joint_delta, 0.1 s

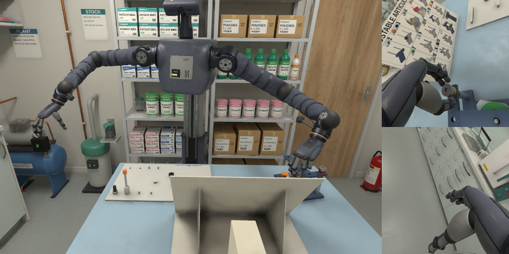R joints -4 86 -17 101 -131 43 -123, 474 -541 186, 0 0 -100, 91 -42 0, 96, tips 15 -12 123, 21 106 124, 4 106 125, -13 107 122, -28 104 102. L joints -24 59 29 78 97 -71 -71, 363 584 139, -1 0 -100, -78 63 1, 33, tips 15 -23 124, 24 -71 125, 6 -71 125, -10 -41 59, -21 -40 54. Torso joints 920. Base. Camera 1217 437 615, -88 -31 -37, -33 94 1

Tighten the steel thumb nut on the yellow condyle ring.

R503494500498497503496500t500500500 L415438575625351629814501t500500500i500500501m500500500r500500505l500499502 T501 B500500500
